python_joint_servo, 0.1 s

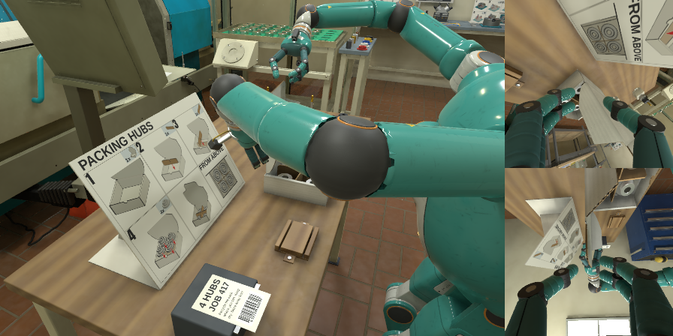R joints 113 74 -93 84 -18 61 18, 533 -124 1160, 3 83 -55, -100 3 0, 30, tips 0 -24 145, 12 23 146, -12 23 146. L joints 100 66 -81 89 -52 61 -6, 536 111 1033, 4 -59 -81, 73 -54 43, 40, tips 0 29 145, 12 -28 146, -12 -28 147. Torso joints 466. Base. Camera 274 778 1422, 31 -79 -52, -93 -37 1
right.servo_j([1.978, 1.290, -1.624, 1.471, -0.313, 1.063, 0.323])
right.gripper.move(0.030)
right.move_thumb(0.000, -0.024, 0.145)
right.move_index(0.012, 0.023, 0.146)
right.move_middle(-0.012, 0.023, 0.146)
left.servo_j([1.748, 1.150, -1.406, 1.552, -0.915, 1.059, -0.111])
left.gripper.move(0.040)
left.move_thumb(0.000, 0.029, 0.145)
left.move_index(0.012, -0.028, 0.146)
left.move_middle(-0.012, -0.028, 0.147)
torso.move(0.466)
base.move(0.000, 0.000, 0.000)

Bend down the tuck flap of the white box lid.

right.servo_j([1.974, 1.285, -1.625, 1.480, -0.316, 1.049, 0.323])
